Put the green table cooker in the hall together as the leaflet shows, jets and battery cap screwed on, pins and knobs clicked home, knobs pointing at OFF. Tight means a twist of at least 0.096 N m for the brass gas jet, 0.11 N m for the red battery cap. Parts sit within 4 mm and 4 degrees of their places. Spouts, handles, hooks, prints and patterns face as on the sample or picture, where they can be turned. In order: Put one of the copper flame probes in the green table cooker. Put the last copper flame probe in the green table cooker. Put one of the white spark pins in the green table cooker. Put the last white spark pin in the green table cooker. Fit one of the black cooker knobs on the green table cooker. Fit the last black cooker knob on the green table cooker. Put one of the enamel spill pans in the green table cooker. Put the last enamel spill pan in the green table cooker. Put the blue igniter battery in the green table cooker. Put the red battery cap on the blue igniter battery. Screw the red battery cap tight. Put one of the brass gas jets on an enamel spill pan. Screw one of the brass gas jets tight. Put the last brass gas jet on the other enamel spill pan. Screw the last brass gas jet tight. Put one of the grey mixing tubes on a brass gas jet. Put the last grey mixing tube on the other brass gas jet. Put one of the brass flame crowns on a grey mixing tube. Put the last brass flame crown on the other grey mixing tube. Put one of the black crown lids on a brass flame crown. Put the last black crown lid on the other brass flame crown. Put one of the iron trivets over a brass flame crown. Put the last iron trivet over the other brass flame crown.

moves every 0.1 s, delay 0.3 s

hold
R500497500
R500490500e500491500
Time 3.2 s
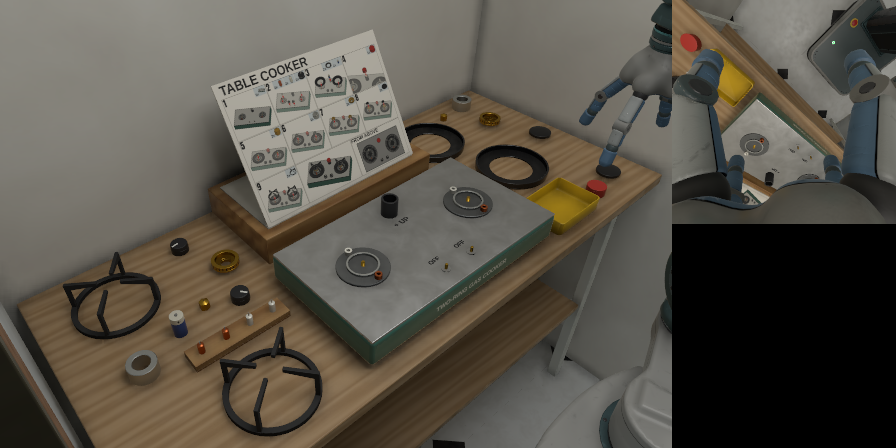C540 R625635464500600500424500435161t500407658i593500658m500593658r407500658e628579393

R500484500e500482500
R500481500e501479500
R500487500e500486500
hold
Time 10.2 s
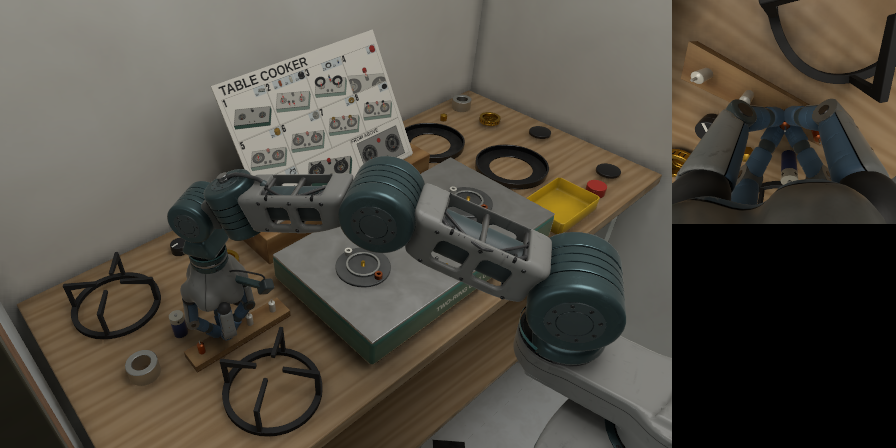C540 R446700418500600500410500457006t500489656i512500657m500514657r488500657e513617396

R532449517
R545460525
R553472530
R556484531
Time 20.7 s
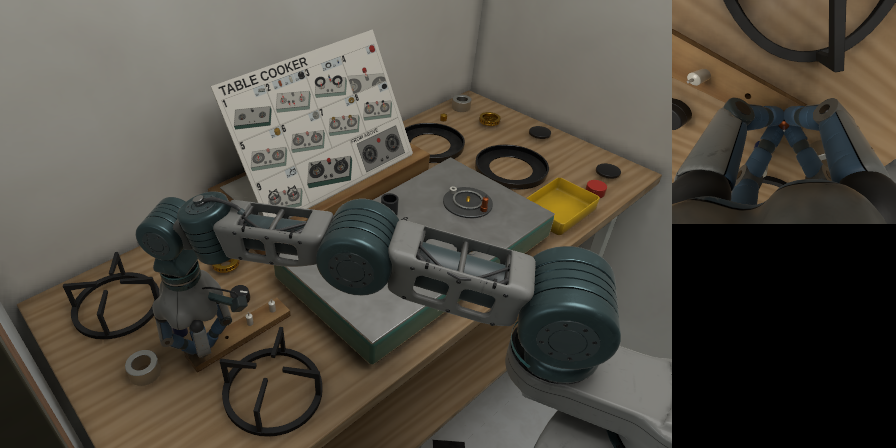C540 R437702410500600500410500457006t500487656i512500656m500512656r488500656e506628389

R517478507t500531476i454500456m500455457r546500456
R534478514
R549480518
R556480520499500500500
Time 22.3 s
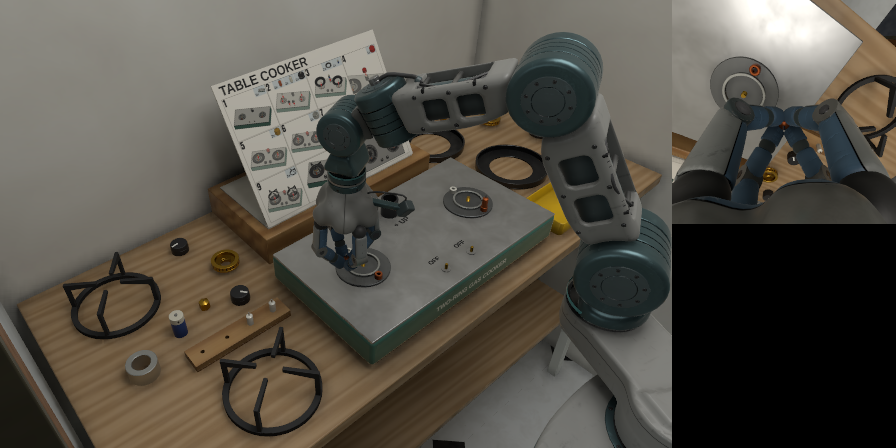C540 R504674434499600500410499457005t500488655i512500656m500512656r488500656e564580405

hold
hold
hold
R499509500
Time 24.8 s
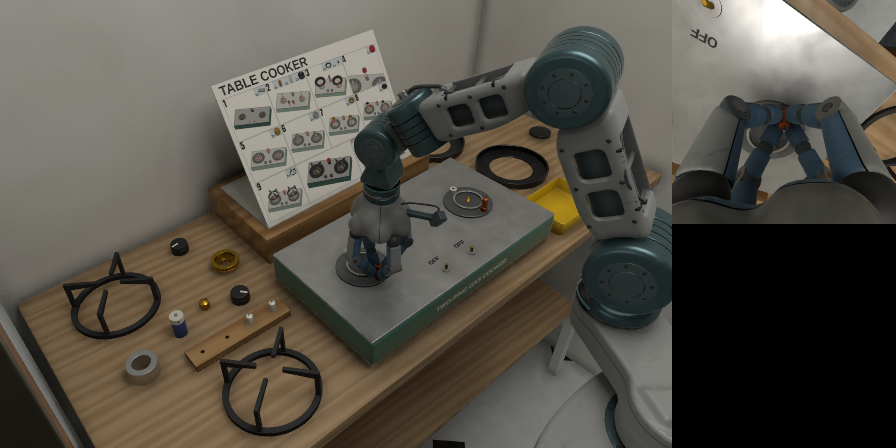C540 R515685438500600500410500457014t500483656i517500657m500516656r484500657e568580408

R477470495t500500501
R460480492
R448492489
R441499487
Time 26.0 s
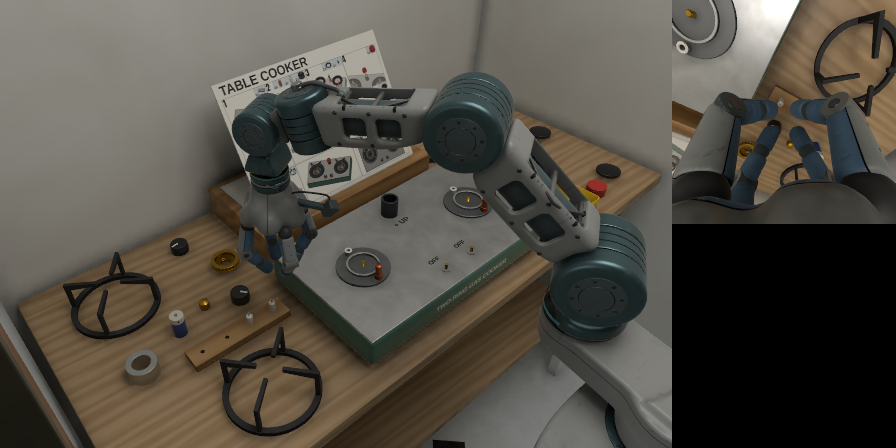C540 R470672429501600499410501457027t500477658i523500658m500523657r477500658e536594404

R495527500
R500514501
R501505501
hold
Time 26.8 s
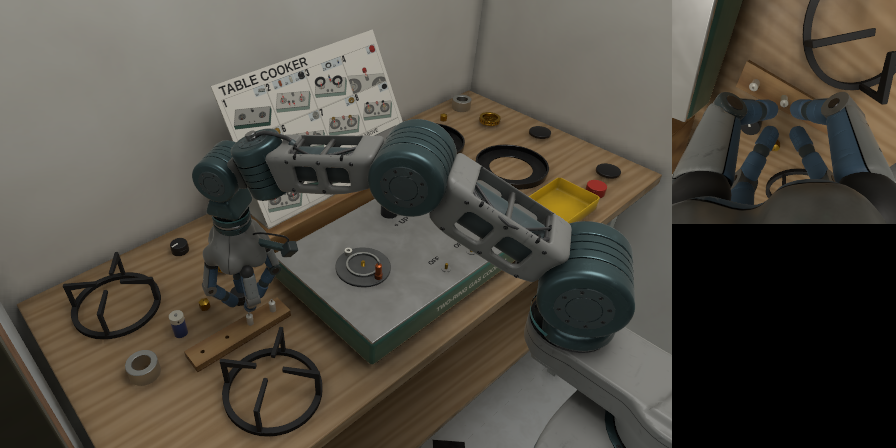C540 R456689426500600500410500457027t500477658i523500658m500523657r477500658e522607402

R501525500
R501524500
R500518500
R500510500
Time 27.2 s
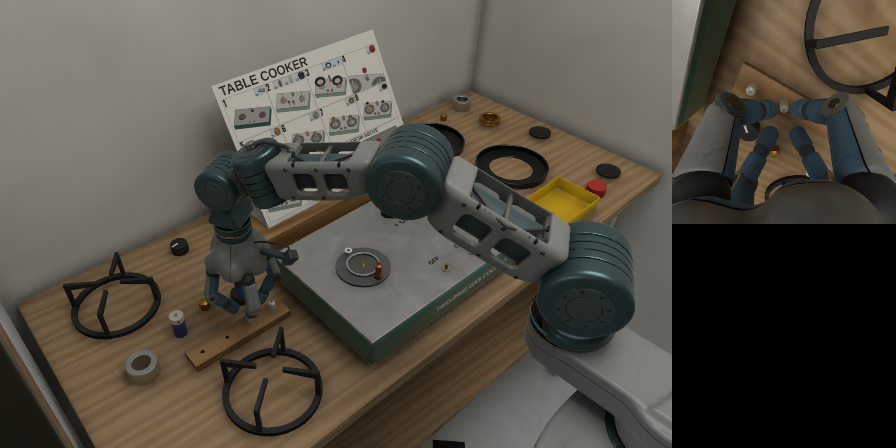C540 R456694426500600500410500457027t500477658i523500658m500523657r477500658e521609403

hold
hold
R500500500
hold
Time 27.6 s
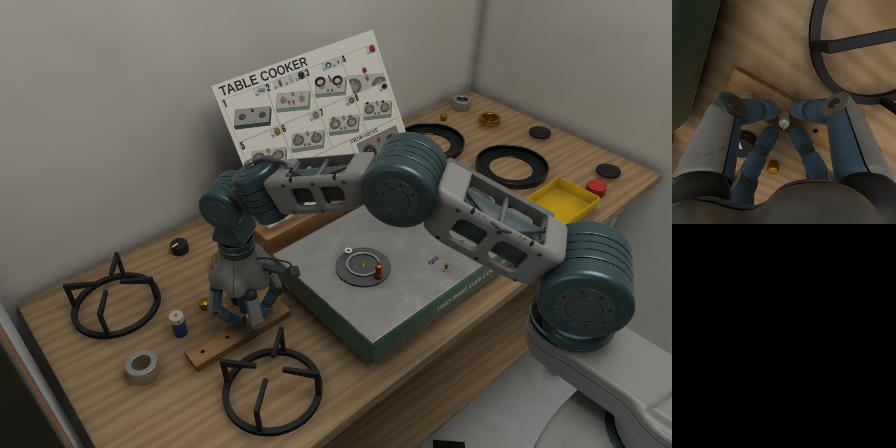C540 R456702426500600500410500457027t500477658i523500658m500523657r477500658e520612403

Rt500511500i488500500m500489500r511500500
hold
Rt500505498i493500497m500494498r507500497
Rt500516491i476500486m500476487r524500486
Rt500522485i467500476m500467477r533500476
Rt500527482i461500469m500461470r539500470
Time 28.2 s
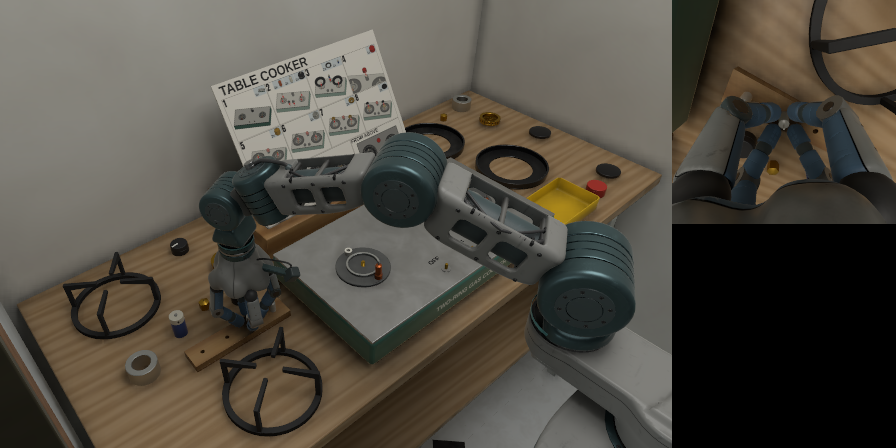C540 R456702426500600500410500457013t500485658i516500658m500516657r484500658e520612403

Rt500531476i455500458m500456459r545500459
R500499500t500532476i454500457m500455458r545500458
R500492500m500455457r545500457
R500481500
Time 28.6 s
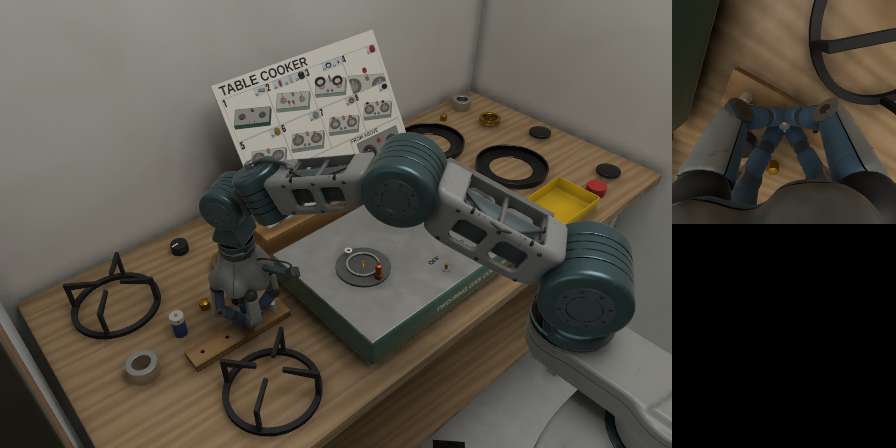C540 R456702426500600500410500457006t500488655i512500656m500513656r488500656e520612403

R503467502
R506454504
R514448510
R525449516
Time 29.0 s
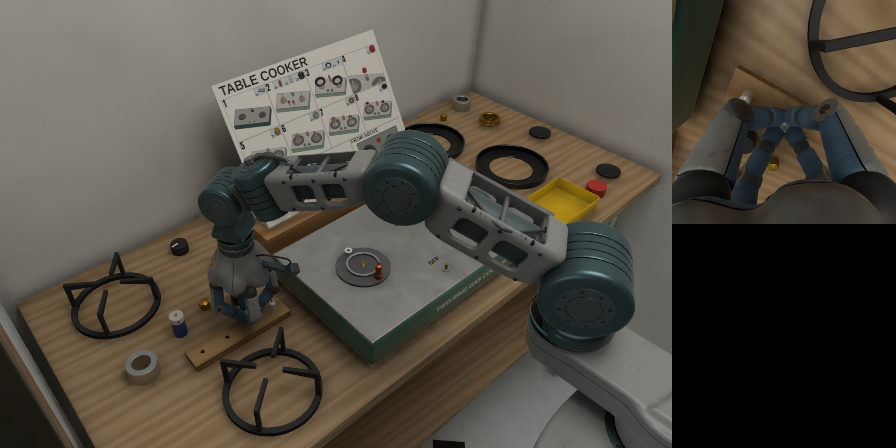C540 R456699426500600500410500457005t500488655i512500656m500512656r488500656e521611403

R537458523e534473512
R545470529e539476515
R550482533e540479517
R552491534
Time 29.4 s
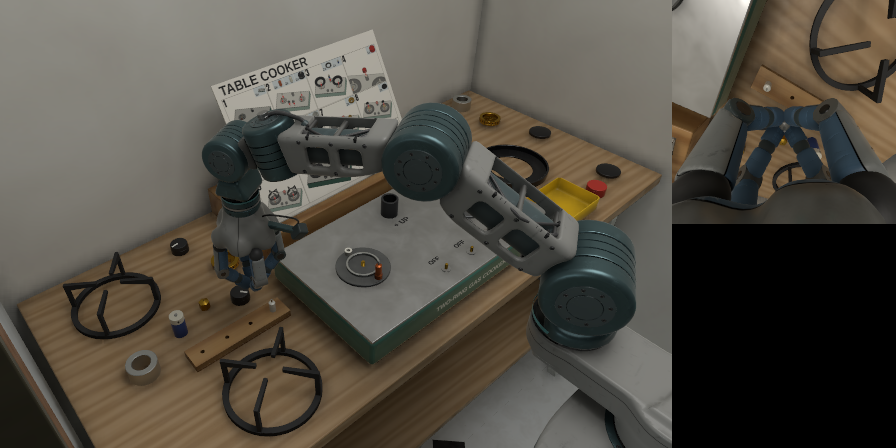C540 R462679429500600500410500457005t500488655i512500656m500512656r488500656e528600404

R552496533
R551499532
R543500527
R532500520
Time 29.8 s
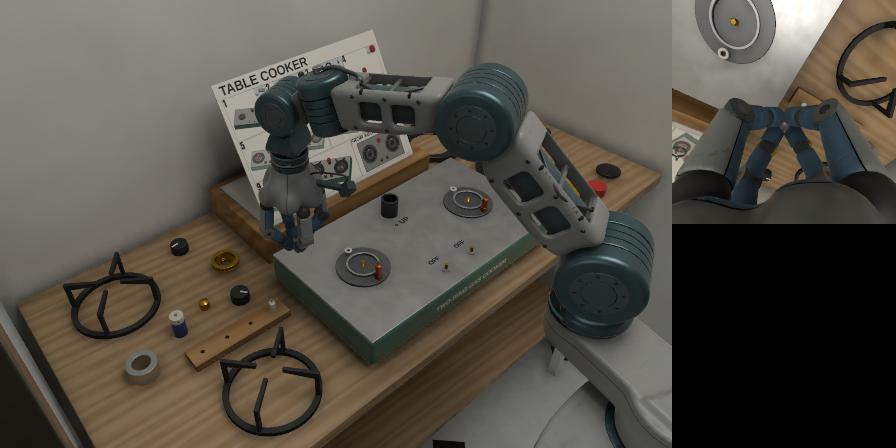C540 R482670442499600500410500457005t500488655i512500656m500512656r488500656e545590410

R519500511
R508500505
hold
hold
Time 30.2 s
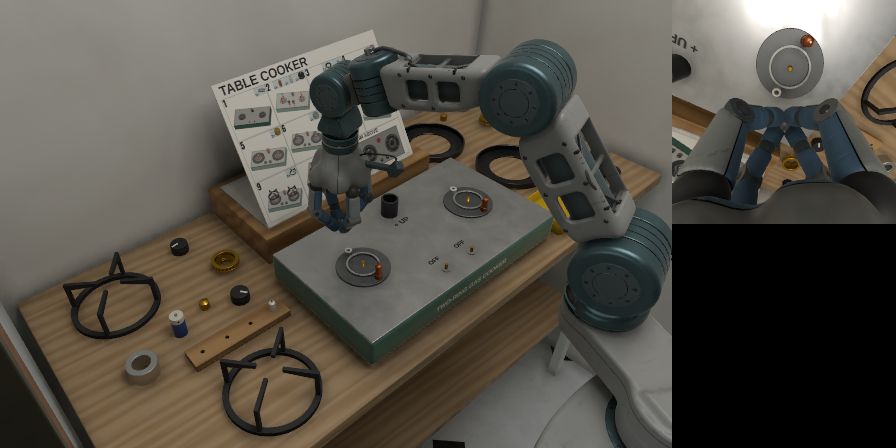C540 R500670453499600500410499457005t500488655i512500656m500512656r488500656e558586414

Ri454500456m500455456
R499501500
R500509500
R500518500
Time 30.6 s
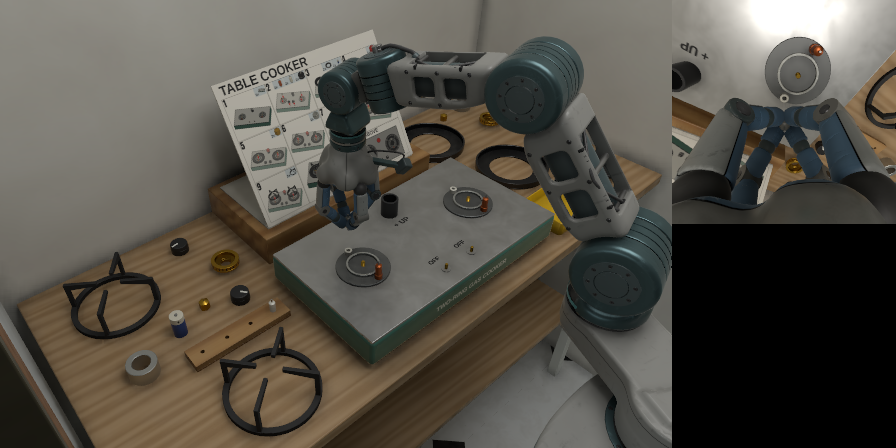C540 R502670454500600500410500457005t500488655i512500656m500512656r488500656e559586415

R500525500
R500526500
R500521499
R500514500
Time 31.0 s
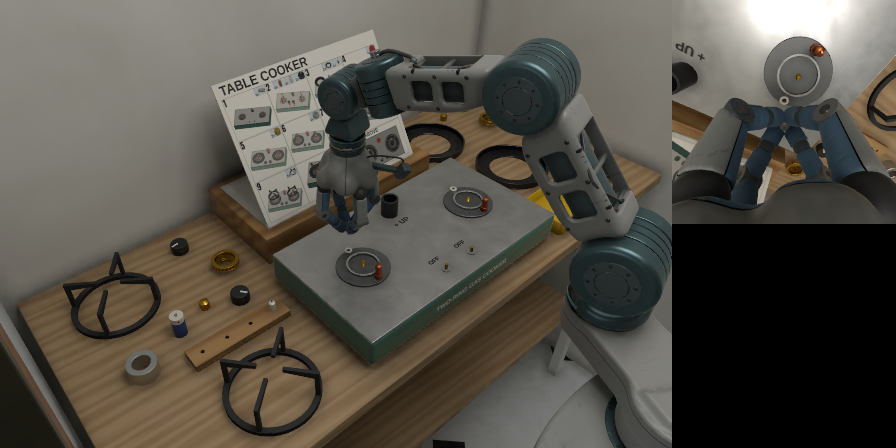C540 R502673454500600500410500457005t500488655i512500656m500512656r488500656e558586415

R500510500
R500510500
R501511500
R501512500
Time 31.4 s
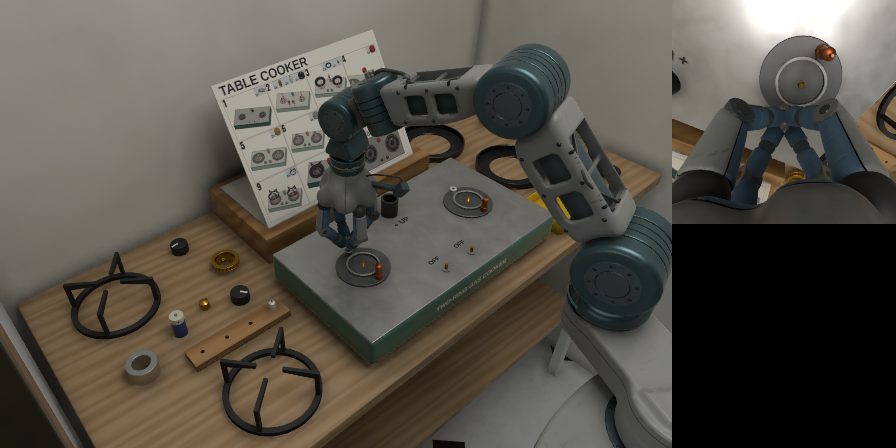C540 R502682454500600500410500457005t500488655i512500656m500512656r488500656e556589417

R500509500
hold
hold
R500505500t500518489i473500482m500473482r527500482
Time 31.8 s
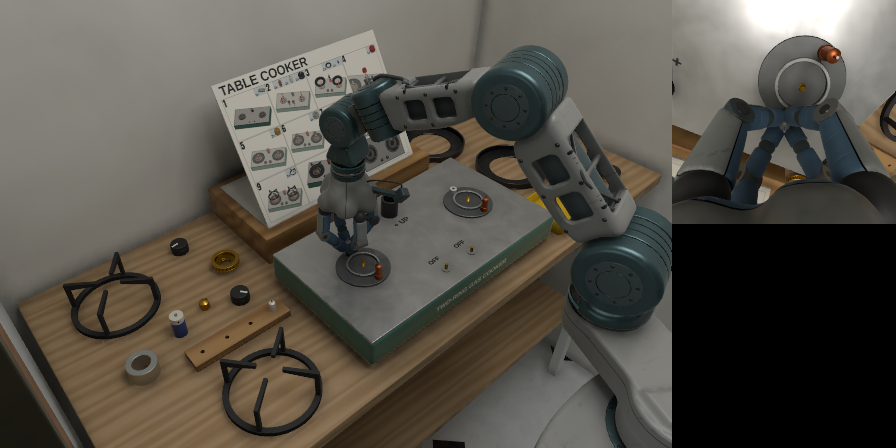C540 R502684454500600500410500457005t500488655i512500656m500512655r488500656e556589417

R500502500t500501500i499500500m500500501r499500500
R500501500t500498500i502500500m500502500r498500500
Rt500496500i504500500m500504500r496500500
Rt500493500i507500500m500507500r493500500
R500499500t500491501i509500500m500508500r492500501
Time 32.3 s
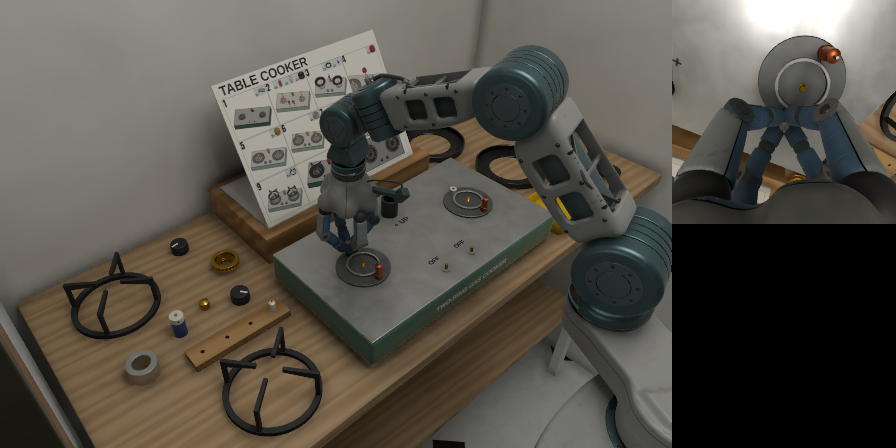C540 R502684454500600500410500457006t500488656i513500656m500513656r487500656e556589417

R500488500i507500501m500506501
R498478499500501500500t500497501
R491472495500504500500i501500501
R481471489500507500500
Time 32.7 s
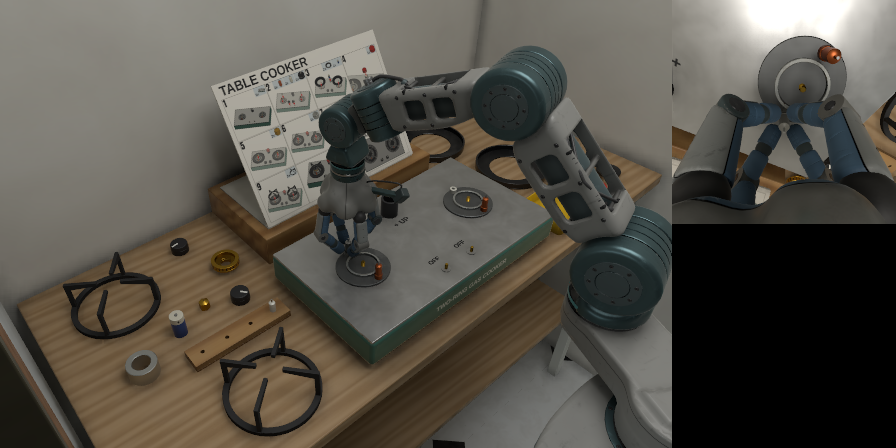C540 R502685454500600500410500457020t500480656i519500657m500519656r481500656e556589417

R470480482500512500500
R462491477500516499500
R457499475500518499500
R456501475500518500500
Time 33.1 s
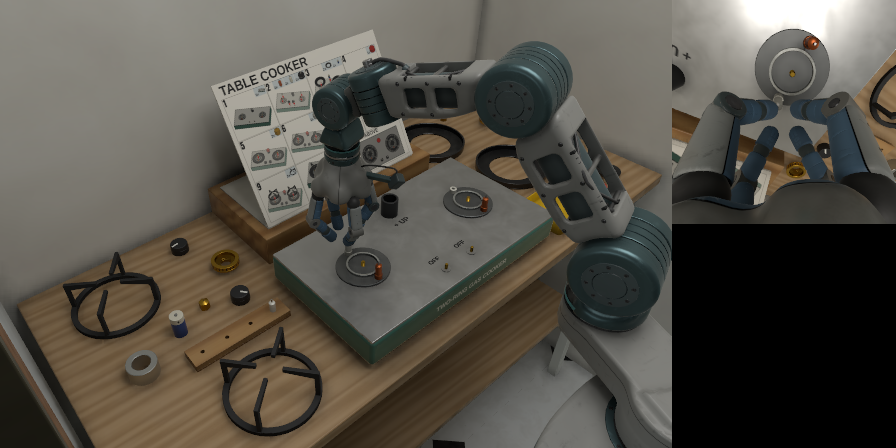C540 R498674452500600500407500462026t500477657i523500657m500522657r477500657e556587414

R457504475500518501500
R459510475500517500500
R466525480500514500500
R475538486500510500500
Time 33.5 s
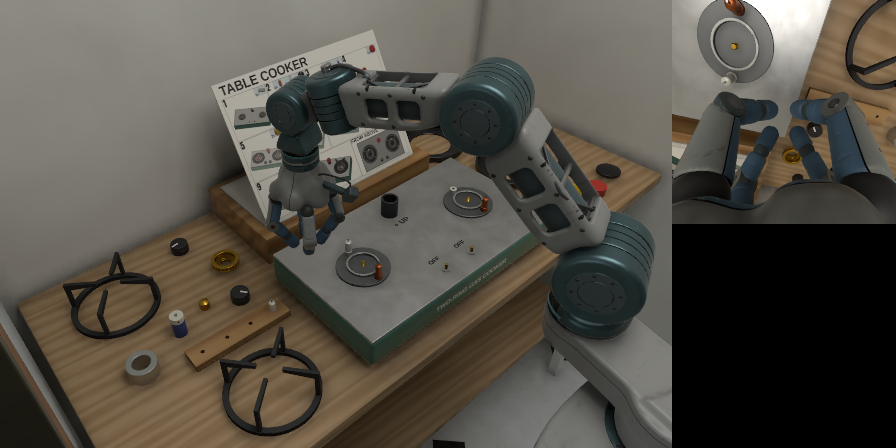C540 R481672443500600500401500486026t500477657i523500658m500522657r477500657e543591410

R488537494500506501500e488518502
R496528498
R501514500
R501505500
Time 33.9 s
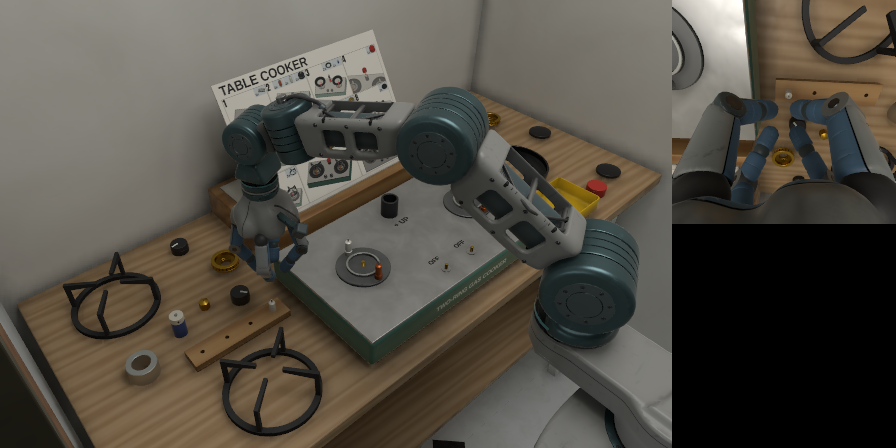C540 R467681434501600500400501506026t500477657i523500658m500522657r477500657e530599406

hold
hold
R500508500
R500517500
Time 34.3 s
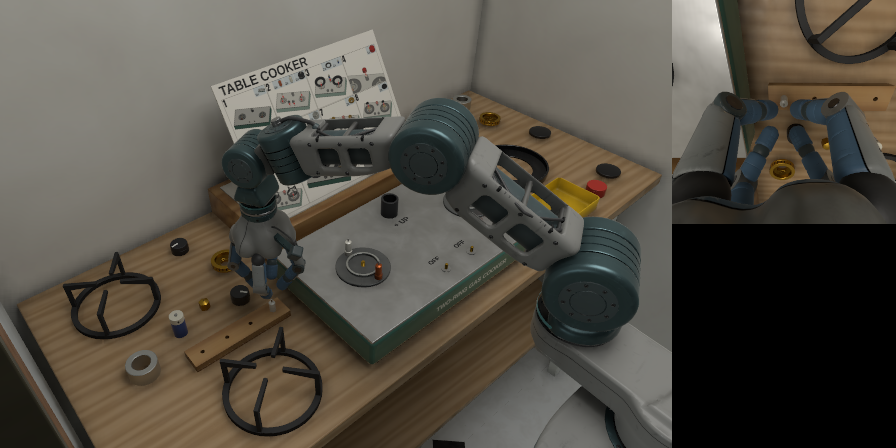C540 R466689434500600500400500508026t500477657i523500658m500522657r477500657e529602407

R500524500
R501526500
R501523500
R500518500
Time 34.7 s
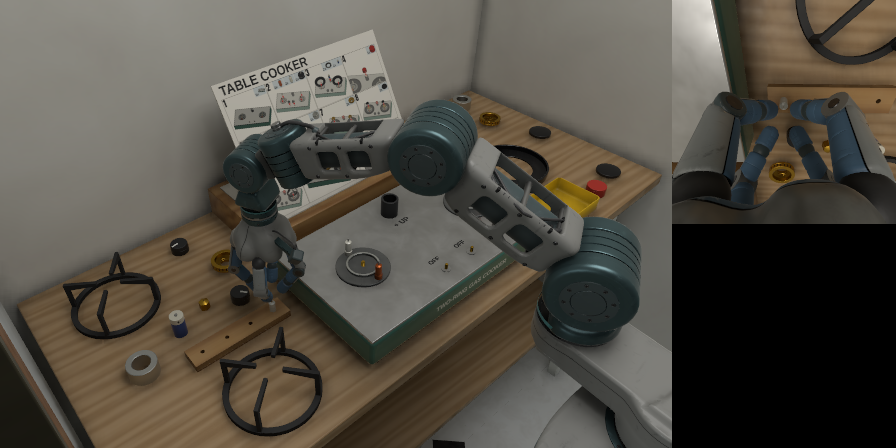C540 R466692434500600500400500508026t500477657i523500658m500522657r477500657e529603407

R500510500
R500504500
hold
hold
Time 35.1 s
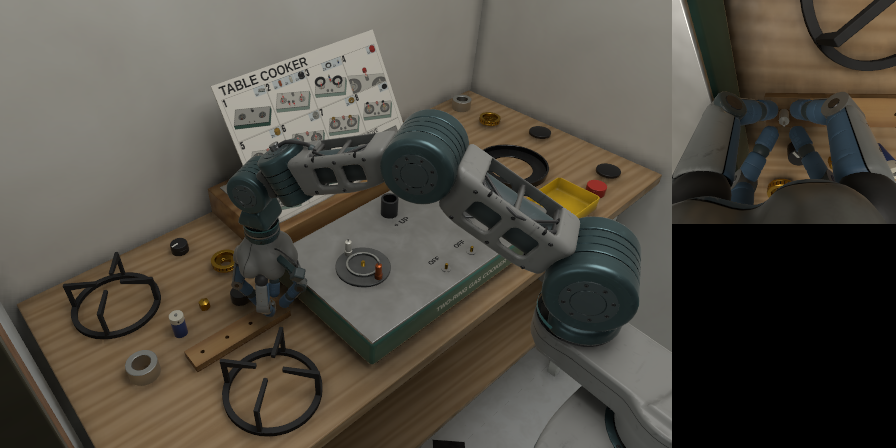C540 R466701434500600500400500508026t500477657i523500658m500522657r477500657e527607408

Rt500511500i489500500m500489500r511500500
Rt500508497i486500494m500488495r512500495
Rt500503500i496500500m500497500r503500500
Rt500504501i496500501m500497501r503500501
Rt500509496i486500493m500486493r514500493
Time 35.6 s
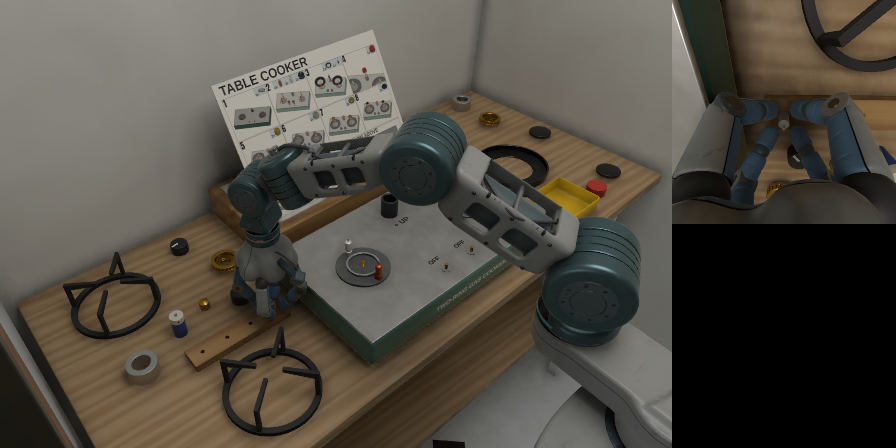C540 R466702434500600500400500508026t500478657i523500658m500522657r477500657e526607408

Rt500523485i466500475m500466476r534500476
Rt500531474i455500456m500455457r545500457
Rt500529478i457500460m500457461r543500461
Rt500529477i456500458m500457459r544500459
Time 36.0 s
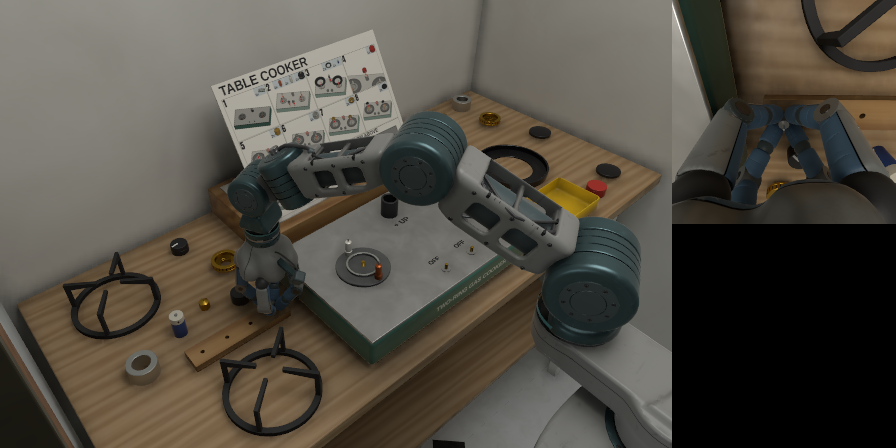C540 R466702434500600500400500508009t500486657i513500657m500514657r486500657e526607408

R500498500t500529477m500456458r544500458
R500492500i456500457
R500482500
R502469501
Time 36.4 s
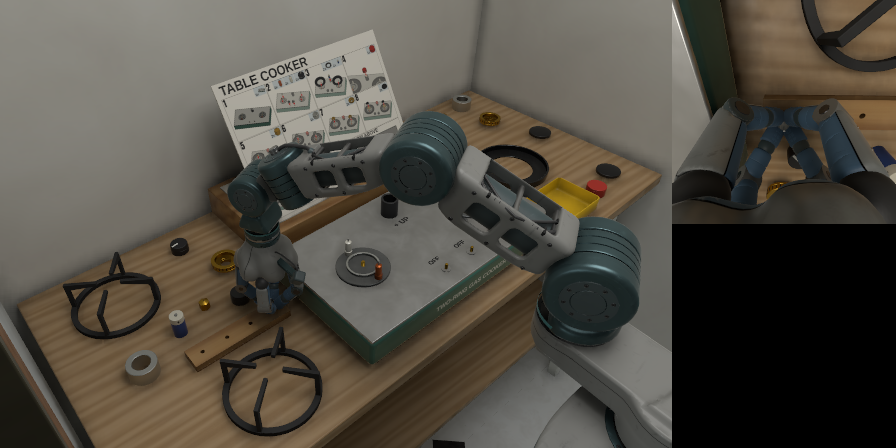C540 R466702434500600500400500508005t500488655i511500656m500512655r488500655e526607408

R505455504
R513449510
R523450518
R533459525
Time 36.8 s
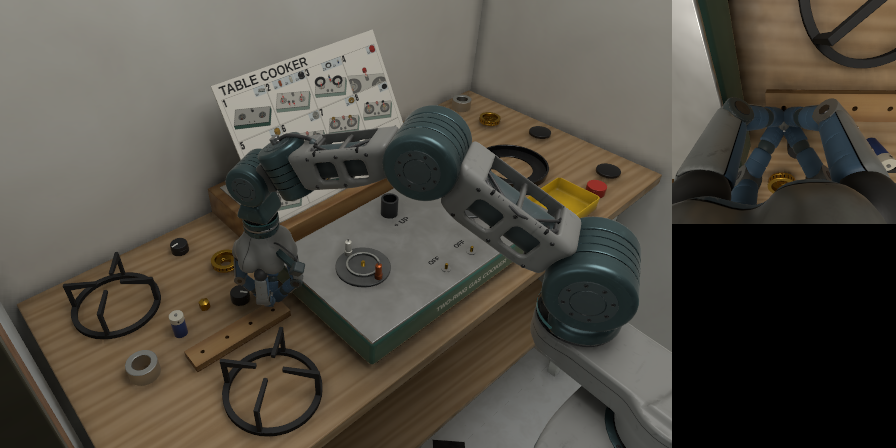C540 R466695434500600500400500508005t500488655i511500656m500512655r488500655e528604407

R541470531
R546481534
R549490536
R549495537
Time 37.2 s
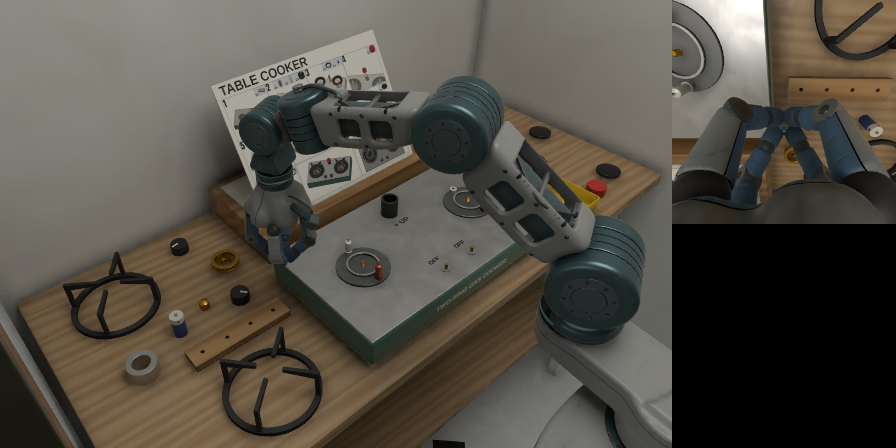C540 R475675440499600500400499508005t500488655i511500656m500512655r488500655e538594409

R549498538
R549500538
R549501537t500529478m500456457e531498517
R549500537
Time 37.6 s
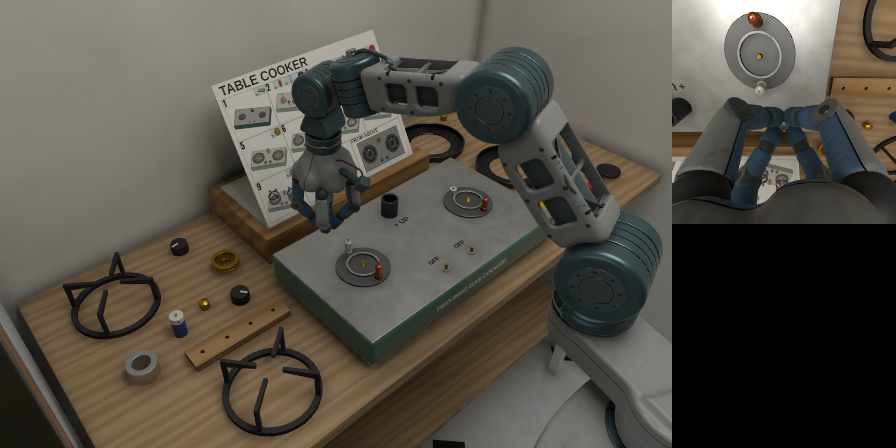C540 R494670455500600500400500508005t500488655i511500656m500512655r488500655e552588415

R549499537
R549500537
R549500537
R550500537
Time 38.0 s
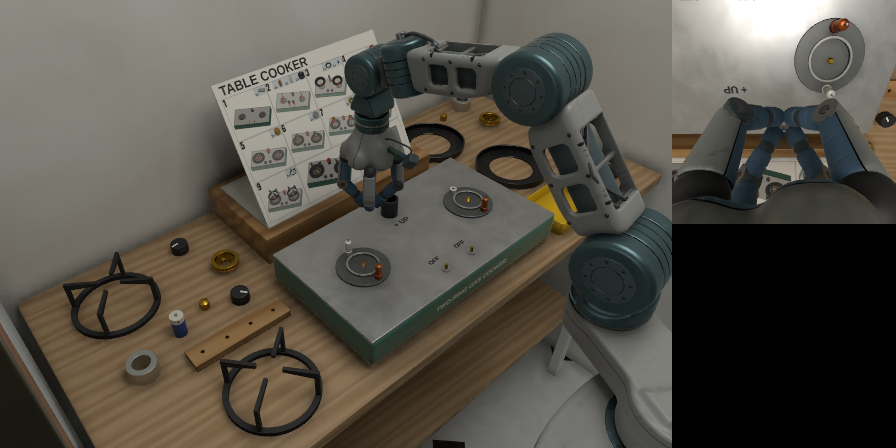C540 R515670470500600500400500508005t500488655i511500656m500512655r488500655e565586421

R550500537
R548500536
R546500535
R539500529
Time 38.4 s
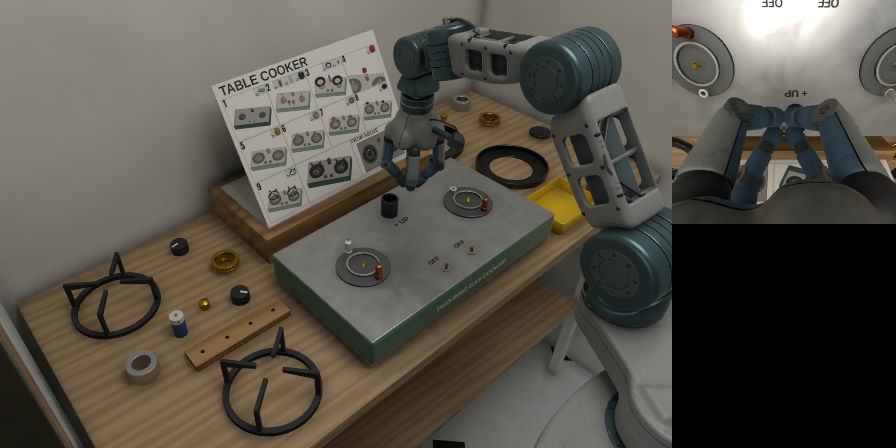C540 R536670486500600499400500508005t500488655i511500656m500512655r488500655e575587428

R529500522
R516500513t500528479r544500457
hold
R501500501
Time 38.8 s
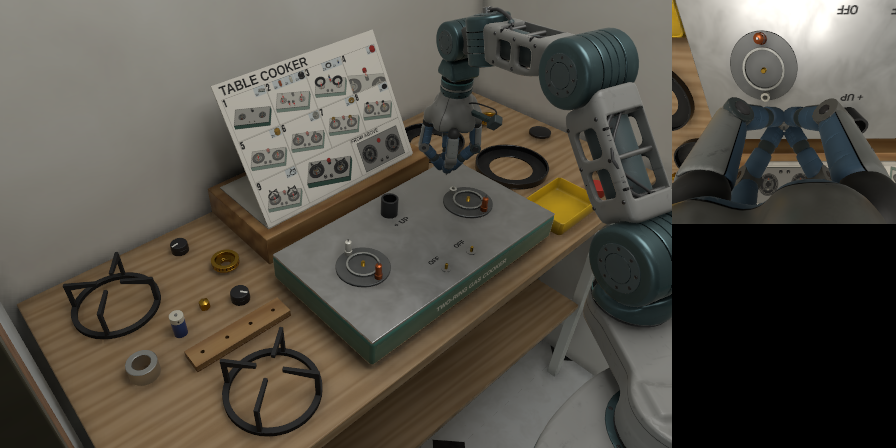C540 R555670500500600499400500508005t500488655i511500656m500512655r488500655e584590435

hold
hold
R500509500
R500518499
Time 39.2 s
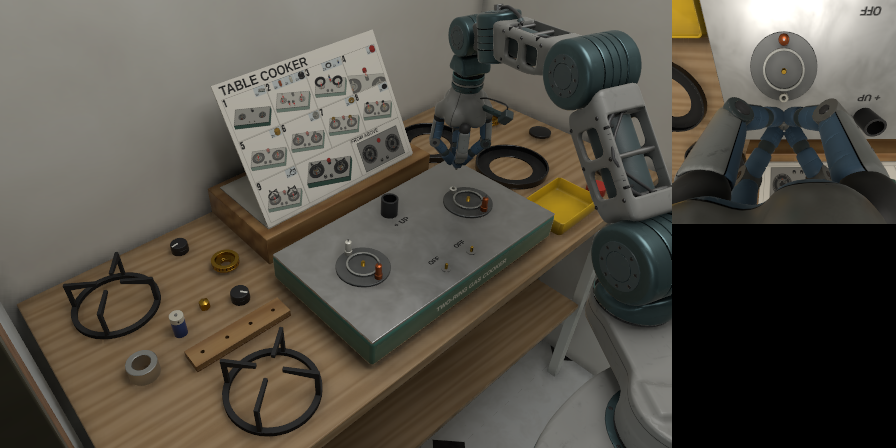C540 R559670503500600500400500508005t500488655i511500656m500512655r488500655e586592437

R501525499
R500526500
R500521500
R499515500
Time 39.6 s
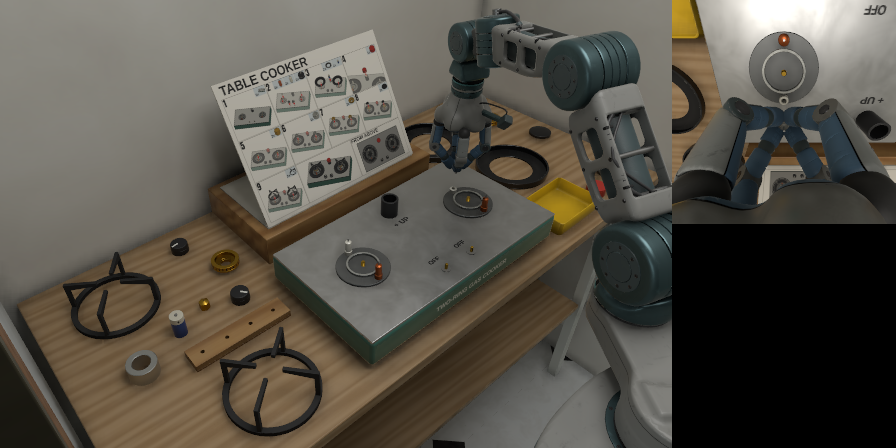C540 R559673503500600500400500508005t500488655i511500656m500512655r488500655e585592438

R500510500
R500510499
R500512500
R501513500
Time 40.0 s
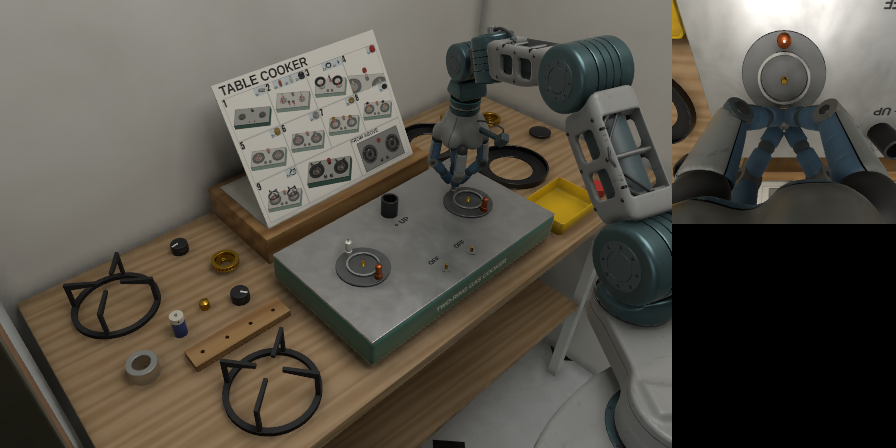C540 R559682503500600500400500508005t500488655i511500656m500512655r488500655e585594440

Rt500530477m500456458r544500458
hold
hold
R500505500t500516490i474500482m500474482r526500482
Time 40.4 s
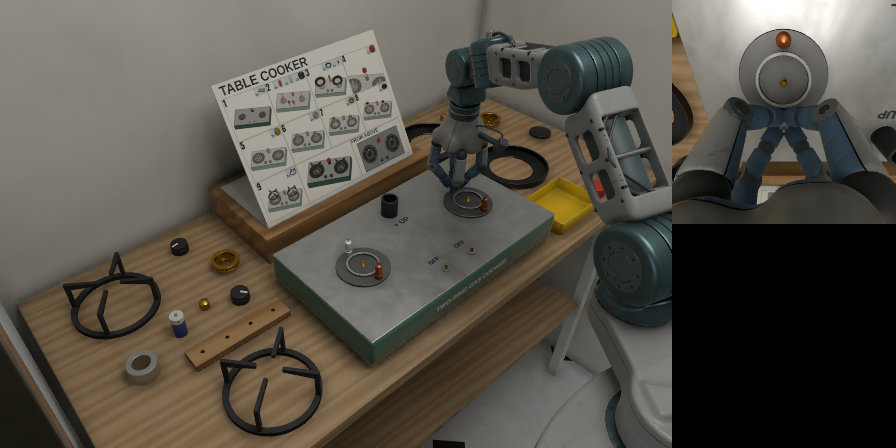C540 R559684503500600500400500508005t500488655i511500656m500512655r488500655e585595440

R500502500t500499500i501500500m500499500r500500499
R500501500t500498500i502500500m500502500r498500500
Rt500496500i504500500m500504500r496500500
Rt500489500i512500500m500511500r489500500
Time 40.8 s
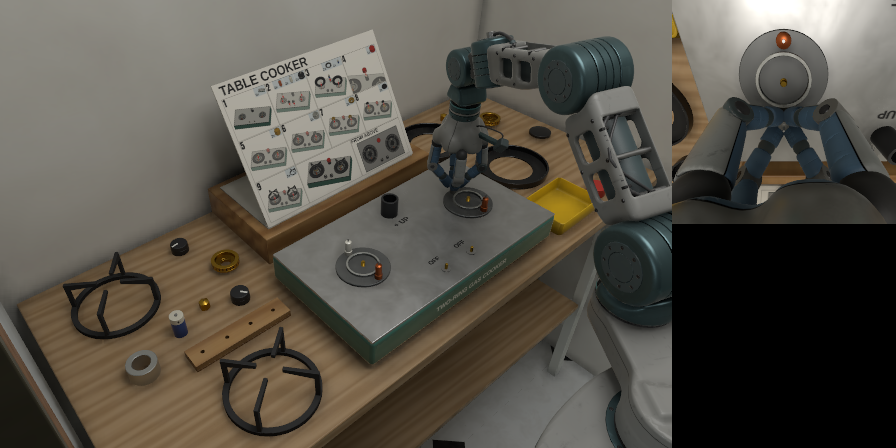C540 R559684503500600500400500508006t500488655i512500656m500512655r487500655e585595440

R500499500t500479501i521500500m500521500r480500501
R500488500t500484502i518500501m500518501r483500501
R500475498i510500501m500511501r490500501
R499463490m500503501r497500501
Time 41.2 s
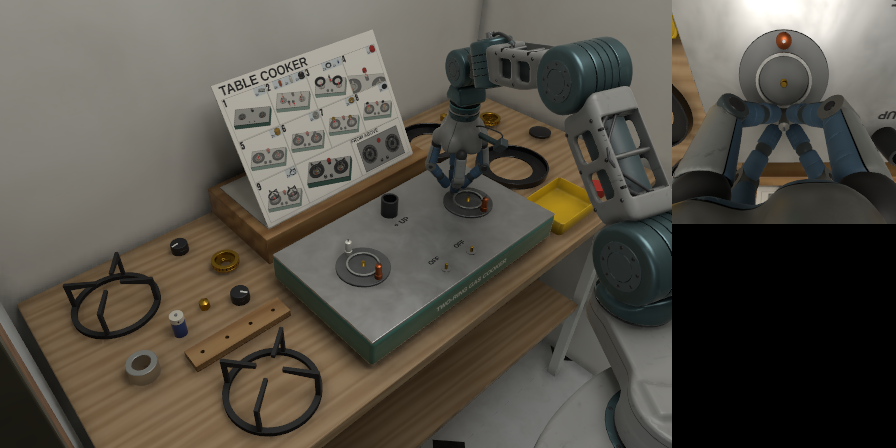C540 R559685503500600500400500508021t500479655i520500656m500519656r480500656e585595440

R496458479
R493465461e509472467
R490477445e512470458
R490488437
